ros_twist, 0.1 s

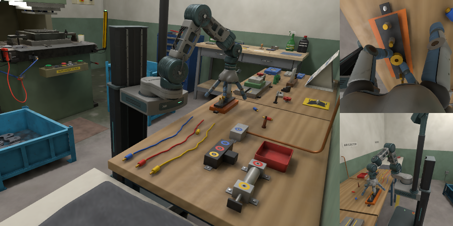R 313 322 60, 0 0 -100, 70 -72 0, 32, tips 0 -25 156, 107 0 151, 0 26 156, -108 0 151. Base. Camera 1023 -812 492, -66 65 -39, 68 73 5

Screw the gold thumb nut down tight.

twist: {linear: {x: 0.000, y: 0.000, z: 0.000}, angular: {x: 0.00, y: 0.00, z: 2.05}}
gripper: {position: 0.051}
thumb: {thumb_x: 0.000, thumb_y: 0.000, thumb_z: 0.000}
index: {index_x: 0.045, index_y: 0.000, index_z: -0.033}
middle: {middle_x: 0.000, middle_y: 0.011, middle_z: -0.001}
ring: {ring_x: -0.042, ring_y: 0.000, ring_z: -0.031}
cmd_vel: {linear: {x: 0.000, y: 0.000}, angular: {z: 0.00}}
